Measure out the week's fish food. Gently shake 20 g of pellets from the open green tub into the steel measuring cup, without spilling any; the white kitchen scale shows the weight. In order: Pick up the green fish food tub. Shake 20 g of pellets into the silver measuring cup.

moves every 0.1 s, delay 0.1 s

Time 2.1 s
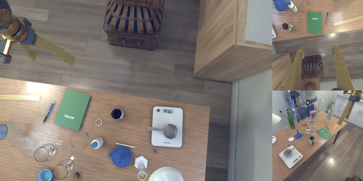C581 R413675311500600500401500514140

hold
R503502499499500501500
R507506496496499502493
R514511493493498503500
R520516491490497504486
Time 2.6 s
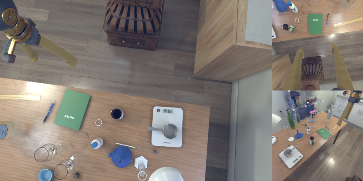C581 R415677310498600496401498513139

R528521488487496505500
R534524486484496505489
R538528486482496505500
R540528487481496505489
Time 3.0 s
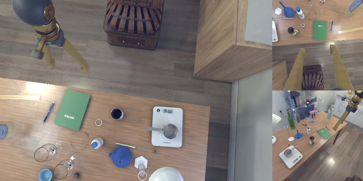C581 R428687304491597477401493509119

R541529486481497504500
R542529486481497503490
R542530485481497502500
R541530484481498501493
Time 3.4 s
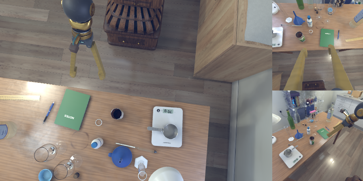C581 R445700298487587452401489507104

R540531482481498500500
R539532480481498499500
R540532478482500498500
R538532474482500496500
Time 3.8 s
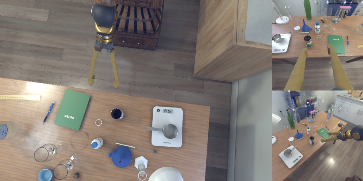C581 R461713290487571431401490508099

R529529474483500496500
R522525476485499496500
R515519481488499496500
R509513486491500497500
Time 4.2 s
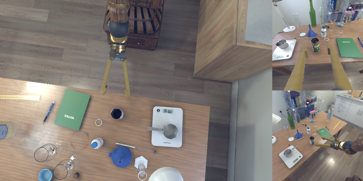C581 R473725280490555417401497510099

R505507491495500498500
hold
hold
R499501499
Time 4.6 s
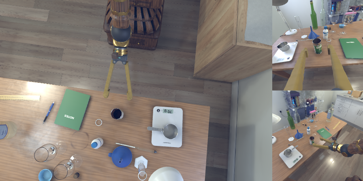C581 R475728276491550414401500510099

R499505494
R499510488
R498517480
R497521474
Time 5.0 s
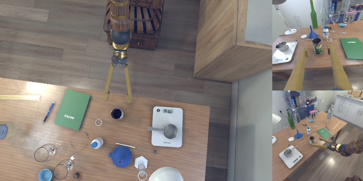C581 R474732271491550414400500510099

R497523472
R497522472499500500477
R497519473
R498517477
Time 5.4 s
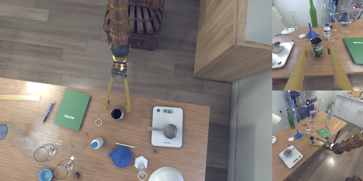C581 R473741260491550414400500510099

R498513482
R499508487500500500500
R499504494
R500500498
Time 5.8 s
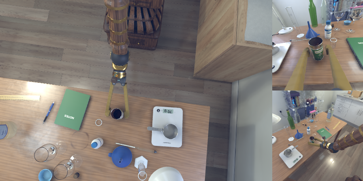C581 R473746253491550414400500510077

hold
R500499500500500500473
hold
hold
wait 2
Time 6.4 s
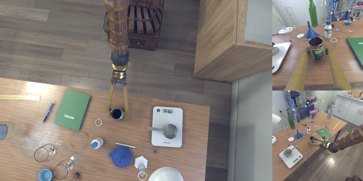C581 R472746253491550414400500510076

hold
hold
hold
hold
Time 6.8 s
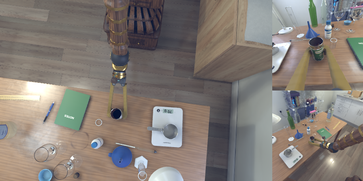C581 R472746253491550414400500510057

hold
R500500500500500500491
hold
hold
hold
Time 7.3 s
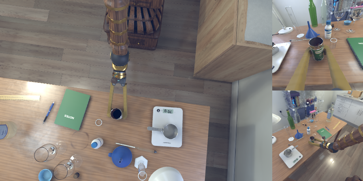C581 R472746253491550414400500510057

hold
hold
R500492500
R501483499
R505473498500498503500
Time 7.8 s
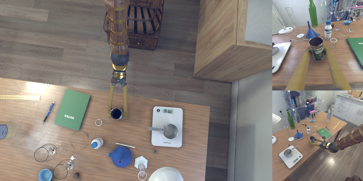C581 R472745253491550414400500510056

R510468496500495506500
R515468492500492510500
R520474490500489513500
R523480488499488514500
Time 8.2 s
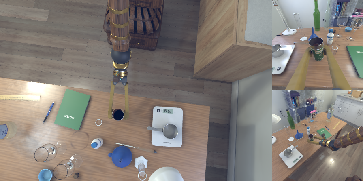C581 R476732251493549413400491503056

R524484487499488514500
R525487486499488514500
R527489485499488514500
R529491483498488514500
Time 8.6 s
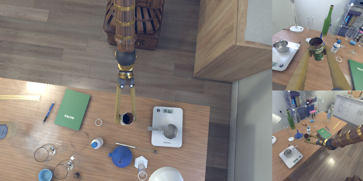C581 R487725245498548412406470486057

R530492482498488514500
R532494482498488514500
R532495481498489514500
R531497481498489515500
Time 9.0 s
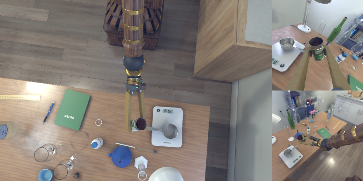C581 R501722237503546411420448470057

R531498481497489515500
R529499482497489514500
R529500482497488514500
R527501483497488515500
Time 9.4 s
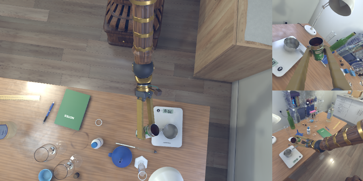C581 R513721229507544411437433462057

R525501484496489514500
R523502485496489514500
R520503487496489515500
R515503490496490515500
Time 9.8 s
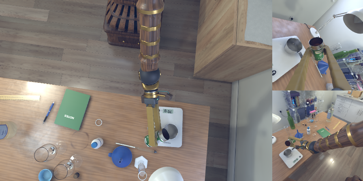C581 R524722222512542410460419456057

R511503492496490514500
R507503495496491512500
R504502497497493509500
R502501498497495507500
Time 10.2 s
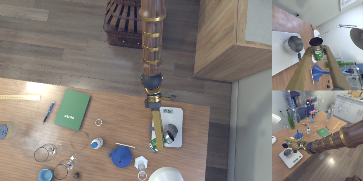C581 R529723218517541410485411457057

R501501499498497505500
hold
hold
hold
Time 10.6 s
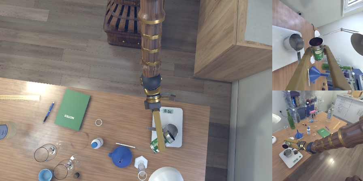C581 R530724218518539410494409459057

hold
hold
hold
R500500499499498503500
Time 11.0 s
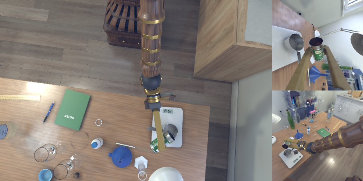C581 R530724218518539410494409459056

R501501498499496505500
R502501498498495508500
R502502497496493510500
R503502496495492512500
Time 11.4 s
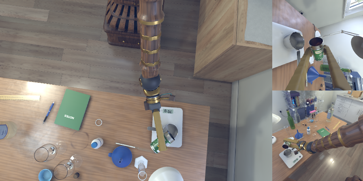C581 R531725217520539410505408461056

R504503495495491514500
R504502495495490515500
R504501496494490515500
R505500498493490515500
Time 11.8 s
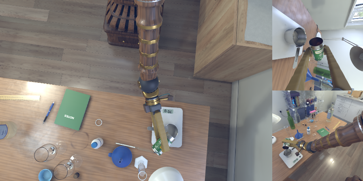C581 R532726215524537410529409471057

R505500498493491515500
R505500499494492513500
R505499502496493510500
R509499510497496506500
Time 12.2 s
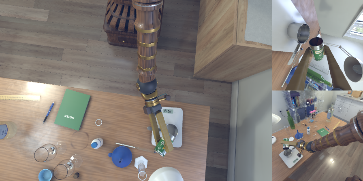C581 R534726214529534410550415484057

R511499516
R503498504499500501500
R493498490499500501500
R498499497
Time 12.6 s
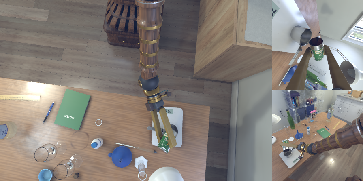C581 R537725218529533410554417487057

R507499511498500501500
R502498503
R494499490
R498499497499499500500
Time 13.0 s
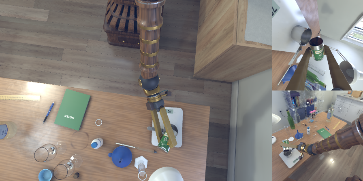C581 R537725218528532410555418488057

R506499511499500500500
R502499503
R494500490
R498500497
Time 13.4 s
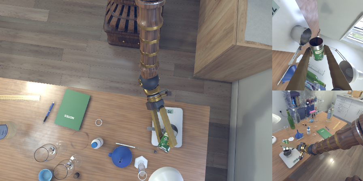C581 R537725217528531409555417489057

R506499511
R502499503
R494500490
R498500497
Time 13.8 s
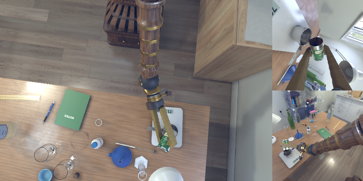C581 R537725218528531409555417489057

R506499510
R502499503
R492500489
R491499488
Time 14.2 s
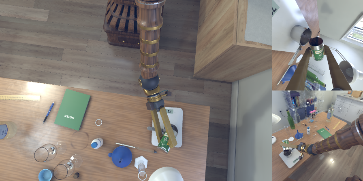C581 R537725218528531409555417489057

R497499495
hold
hold
hold
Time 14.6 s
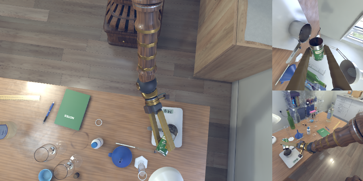C581 R535725215529531409555417489057

hold
hold
R506499510
R510499516
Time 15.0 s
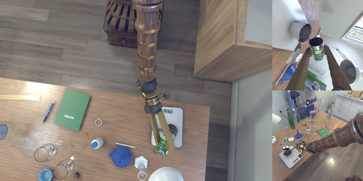C581 R535725215529531409555417489056

R503499504
R494500490
R497500497
R506500510
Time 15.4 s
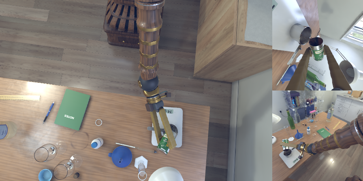C581 R536725216529531410555418489057

R502499503
R494499490
R498499497
R506500511
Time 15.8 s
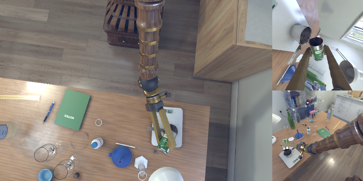C581 R536725216529531410555417489057

R502499503
R494499490
R498499497
R506500510
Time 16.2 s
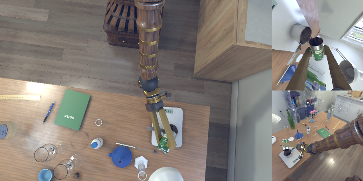C581 R536725216529531409555417489057

R502500503
R494500490
R498499497
R506499511
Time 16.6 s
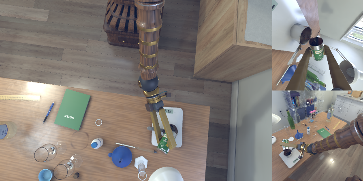C581 R536725216529531409555417489057

R502499503
R492500488
R491500487
hold
